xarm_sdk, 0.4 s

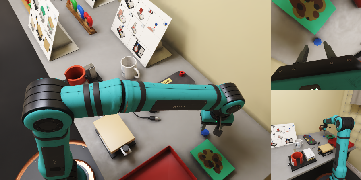R 737 -71 71, 0 0 -100, -93 36 0, 51. Camera 344 -358 867, 15 58 -80, 96 -29 -2
arm.set_servo_cartesian([737.0, -71.2, 70.6, -180.0, -0.1, -111.3])
arm.set_gripper_position(393)

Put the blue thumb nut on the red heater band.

arm.set_servo_cartesian([732.8, -65.1, 55.2, -180.1, -0.1, -107.2])
